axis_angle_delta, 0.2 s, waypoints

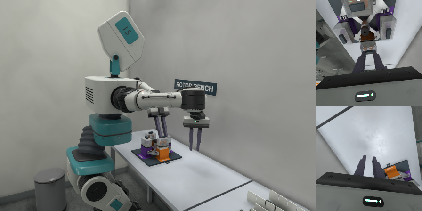R 397 -314 821, 0 0 -100, -84 54 0, 25. L 324 -117 844, -5 -51 -86, 100 0 -6, 28. Base. Camera -306 -1068 1232, 52 84 -18, 85 -52 3

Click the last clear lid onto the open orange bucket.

right position: 0.0 0.0 0.0
left position: -0.1 -0.2 0.0; gripper: 1.8
base: 0.0 0.0 0.0
